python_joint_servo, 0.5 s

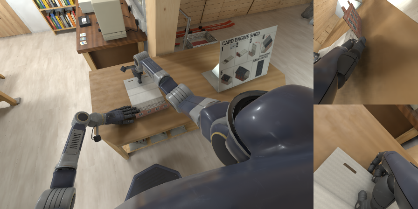R joints 7 55 -26 32 19 -56 6, 695 -190 807, -14 2 -99, 99 2 -14, 27, tips 16 17 106, 16 75 107, 6 44 74, -10 40 66, -22 39 60. L joints 22 27 -47 63 73 -68 -85, 460 -7 758, 2 -28 -96, -1 96 -28, 30, tips 55 -104 74, 27 -143 97, 4 -155 101, -18 -144 98, -39 -123 85. Torso joints 600. Base. Camera 93 -32 1448, 48 -24 -84, -45 -89 0
right.servo_j([0.130, 0.963, -0.447, 0.566, 0.333, -0.980, 0.101])
right.gripper.move(0.027)
right.move_thumb(0.016, 0.017, 0.106)
right.move_index(0.016, 0.075, 0.107)
right.move_middle(0.006, 0.044, 0.074)
right.move_ring(-0.010, 0.040, 0.066)
right.move_little(-0.022, 0.039, 0.060)
left.servo_j([0.376, 0.465, -0.827, 1.103, 1.274, -1.190, -1.476])
left.gripper.move(0.030)
left.move_thumb(0.055, -0.104, 0.074)
left.move_index(0.027, -0.143, 0.097)
left.move_middle(0.004, -0.155, 0.101)
left.move_ring(-0.018, -0.144, 0.098)
left.move_little(-0.039, -0.123, 0.085)
torso.move(0.600)
base.move(0.000, 0.000, 0.000)

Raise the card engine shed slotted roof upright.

right.servo_j([0.137, 0.950, -0.449, 0.585, 0.328, -0.984, 0.104])
right.gripper.move(0.028)
right.move_thumb(0.017, 0.017, 0.106)
right.move_index(0.016, 0.077, 0.107)
right.move_little(-0.021, 0.039, 0.060)
left.servo_j([0.355, 0.483, -0.851, 1.085, 1.207, -1.177, -1.411])
left.gripper.move(0.015)
left.move_index(0.027, -0.133, 0.107)
left.move_middle(0.002, -0.138, 0.116)
left.move_ring(-0.019, -0.137, 0.106)
left.move_little(-0.040, -0.122, 0.086)
torso.move(0.599)
